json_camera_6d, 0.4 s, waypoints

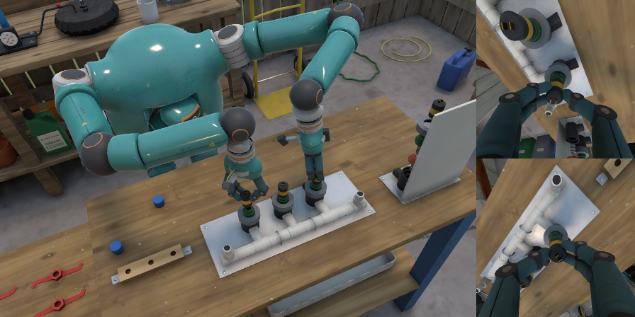R 21 91 910, 9 68 73, -91 -25 34, 16, tips 0 -16 144, 12 17 146, -12 18 146. L 205 33 962, 23 74 63, 15 -66 73, 15, tips 0 17 145, 12 -14 146, -12 -17 146. Base. Camera 1725, -9 -67 -73
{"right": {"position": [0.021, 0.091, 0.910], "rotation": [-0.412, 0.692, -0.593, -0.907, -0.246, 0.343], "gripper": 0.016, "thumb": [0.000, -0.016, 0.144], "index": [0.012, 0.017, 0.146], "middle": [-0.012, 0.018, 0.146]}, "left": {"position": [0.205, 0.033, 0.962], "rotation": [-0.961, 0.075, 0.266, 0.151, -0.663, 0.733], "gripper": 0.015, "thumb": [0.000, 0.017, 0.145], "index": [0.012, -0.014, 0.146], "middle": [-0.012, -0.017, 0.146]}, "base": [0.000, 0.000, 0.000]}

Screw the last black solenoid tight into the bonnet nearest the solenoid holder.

{"right": {"position": [0.023, 0.095, 0.914], "rotation": [-0.412, 0.692, -0.593, -0.906, -0.246, 0.343], "gripper": 0.001, "thumb": [0.000, 0.013, 0.128], "index": [0.012, -0.007, 0.135], "middle": [-0.012, -0.009, 0.134]}, "left": {"position": [0.207, 0.033, 0.960], "rotation": [-0.961, 0.075, 0.267, 0.152, -0.664, 0.733], "gripper": 0.002, "thumb": [0.000, 0.014, 0.143], "index": [0.012, -0.011, 0.145], "middle": [-0.012, -0.013, 0.145]}, "base": [0.000, 0.000, 0.000]}
